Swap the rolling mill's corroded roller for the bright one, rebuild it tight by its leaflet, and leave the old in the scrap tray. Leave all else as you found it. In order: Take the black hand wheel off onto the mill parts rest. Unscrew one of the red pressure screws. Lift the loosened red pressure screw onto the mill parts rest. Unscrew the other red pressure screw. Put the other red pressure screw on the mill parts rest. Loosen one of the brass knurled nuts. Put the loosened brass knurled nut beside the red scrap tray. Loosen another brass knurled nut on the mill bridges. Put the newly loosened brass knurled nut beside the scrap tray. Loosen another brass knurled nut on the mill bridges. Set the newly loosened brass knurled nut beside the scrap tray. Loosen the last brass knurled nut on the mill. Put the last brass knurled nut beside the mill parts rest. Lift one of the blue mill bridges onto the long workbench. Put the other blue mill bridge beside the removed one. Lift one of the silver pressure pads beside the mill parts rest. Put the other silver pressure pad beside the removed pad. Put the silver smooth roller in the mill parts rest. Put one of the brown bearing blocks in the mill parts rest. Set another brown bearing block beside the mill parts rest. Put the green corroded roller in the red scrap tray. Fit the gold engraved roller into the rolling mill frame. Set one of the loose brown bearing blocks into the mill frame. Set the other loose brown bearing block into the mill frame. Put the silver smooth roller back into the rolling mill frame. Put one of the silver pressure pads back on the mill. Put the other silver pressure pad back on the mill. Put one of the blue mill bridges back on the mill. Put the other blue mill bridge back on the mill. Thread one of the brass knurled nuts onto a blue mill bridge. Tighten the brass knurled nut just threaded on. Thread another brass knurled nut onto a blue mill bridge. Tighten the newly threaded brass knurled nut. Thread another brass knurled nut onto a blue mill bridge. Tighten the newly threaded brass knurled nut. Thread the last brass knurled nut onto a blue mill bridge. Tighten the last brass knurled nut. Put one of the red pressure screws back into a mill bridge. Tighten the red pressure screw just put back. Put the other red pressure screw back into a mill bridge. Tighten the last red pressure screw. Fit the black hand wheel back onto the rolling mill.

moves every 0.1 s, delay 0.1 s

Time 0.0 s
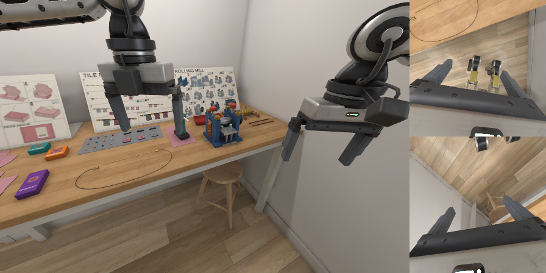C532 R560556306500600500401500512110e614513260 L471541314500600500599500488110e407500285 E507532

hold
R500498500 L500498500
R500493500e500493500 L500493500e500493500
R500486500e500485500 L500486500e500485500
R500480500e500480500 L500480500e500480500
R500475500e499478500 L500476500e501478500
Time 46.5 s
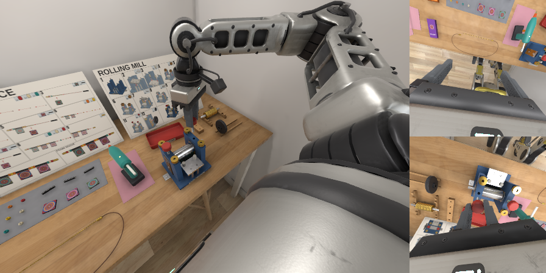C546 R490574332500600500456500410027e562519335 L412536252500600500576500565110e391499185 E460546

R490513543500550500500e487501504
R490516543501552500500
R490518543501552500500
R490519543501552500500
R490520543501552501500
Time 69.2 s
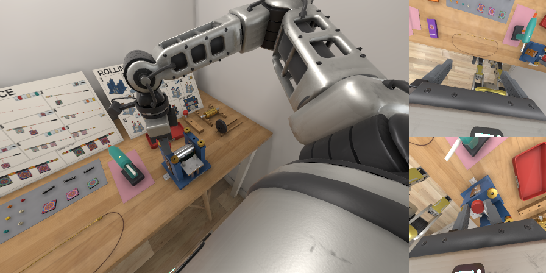C546 R471584313500600500478500598037e537513337 L412536252500600500576500565110e391499185 E460546

R500500500500555500500
R500500500500555500500
R500500500500556500500e499491497
R500500500500556500500
R500500500500555500500
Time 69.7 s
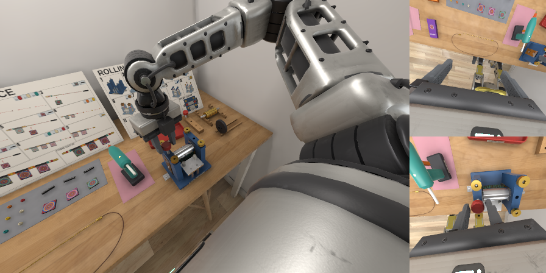C546 R471584313500600500574500567037e537509335 L412535252500600500576500565110e391499185 E460546

R500500500500555500500
R500500500500555500500e498490496
R500499500500555500500
R500500500500556500500
R500500500500552500500
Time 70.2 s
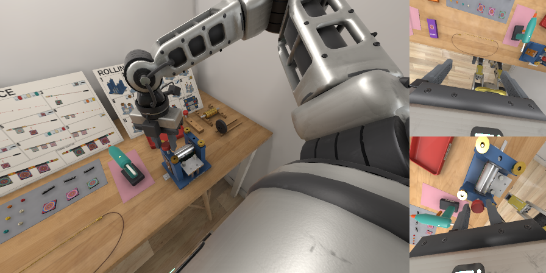C546 R471584313500600500596500471037e536505334 L412535252500600500576500565110e391499185 E460546

R500500500500532500500
R500500500500511500500
hold
hold
R500500500500477500464e501501501
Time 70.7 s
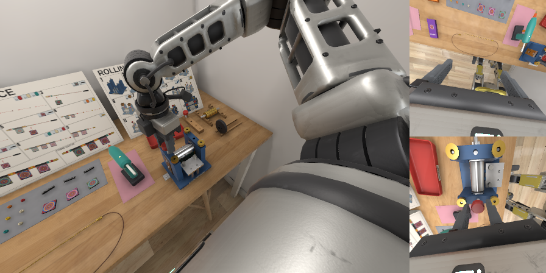C546 R471584313500600500577500436037e536503333 L412535252500600500576500565110e391499185 E460546

R500500500500454500500
R500500500500445500500
R500500500500444500500
R500500500500444500500e500507502
R500500500500445500500
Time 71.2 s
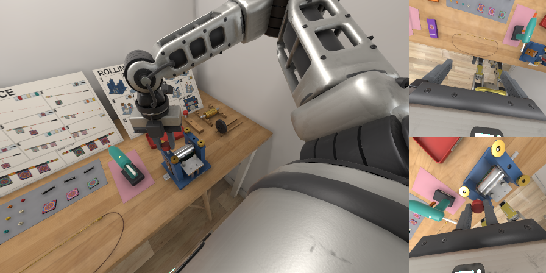C546 R471584313500600500599500517027e537507334 L412536252500600500576500565110e391499185 E460546

R500500500500445500500
R500500500500444500500
R500500500500444500500e500505502
R500500500501445500500
R500500500501445500500
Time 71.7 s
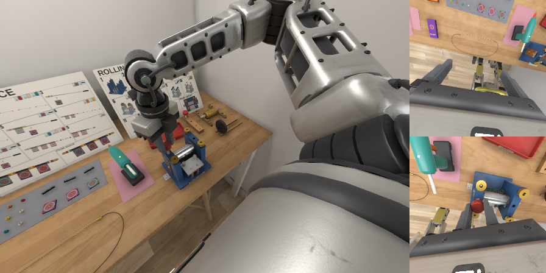C546 R471584313500600500535500594027e537511336 L412536252500600500576500565110e391499185 E460546

R500500500501444500500
R500500500501444500500
R500500500501445500500e501503501
R500500500501445500500
R500500500501444500500
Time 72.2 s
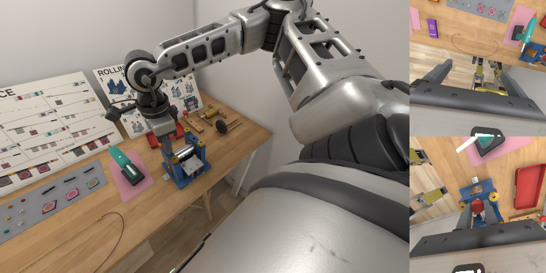C546 R471584313500600500429500571027e538514337 L412536252500600500576500565110e391499185 E460546

R500500500500444500500
R500500500500445500500e501503501
R500500500500445500500
R500500500500444500500
R500500500500444500500e501504501
